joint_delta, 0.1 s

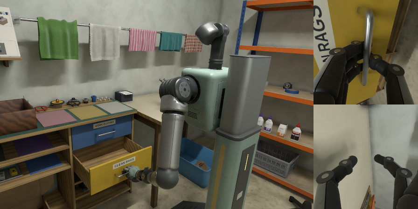R joints 15 14 4 116 -21 -60 28, 699 -284 889, 93 -1 -36, 36 -1 93, 31, tips 0 -25 145, 23 102 129, 0 24 147, -23 103 129. L joints -20 20 -32 86 32 -1 22, 455 225 466, 91 3 -41, -41 0 -91, 0, tips 0 5 143, 23 2 143, 0 -6 147, -23 2 143. Torso joints 573. Base. Camera -523 860 1286, 72 -63 -29, -65 -76 6

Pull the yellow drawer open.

R499500500500500500500499t500500500i500500500m500500500r500500500 L490502499509504501498500t500481489i500504498m500514493r500503498 B500500500
